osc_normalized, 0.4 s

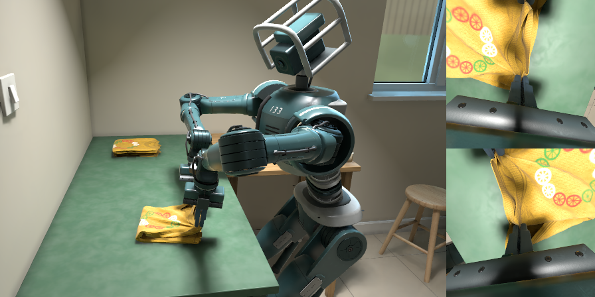R 352 -18 51, 10 13 -99, 100 -1 10, 2. L 346 116 50, 11 -14 -98, -98 12 -13, 3. Base. Camera 436 1079 616, -15 -93 -33, -99 15 3

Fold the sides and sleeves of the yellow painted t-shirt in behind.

[-0.131, -0.028, -0.056, -0.001, 0.012, 0.001, 0.95, -0.135, -0.020, -0.057, -0.003, 0.014, 0.001, 0.94, 0.000, 0.000, 0.000]
